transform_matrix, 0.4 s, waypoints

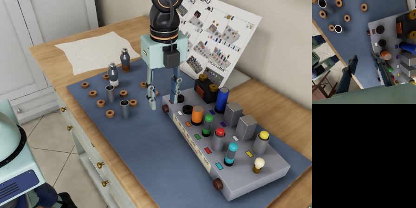R 443 -105 157, 1 0 -100, 98 -21 1, 50. Base. Camera 117 -523 600, 44 61 -66, 81 -59 0
matrix: 0.210 0.978 0.008 0.443 0.978 -0.210 -0.004 -0.105 -0.003 0.009 -1.000 0.157; gripper: 0.050
base: 0.000 0.000 0.000

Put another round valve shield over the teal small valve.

matrix: 0.207 0.978 0.001 0.392 0.978 -0.207 0.001 0.031 0.001 0.001 -1.000 0.112
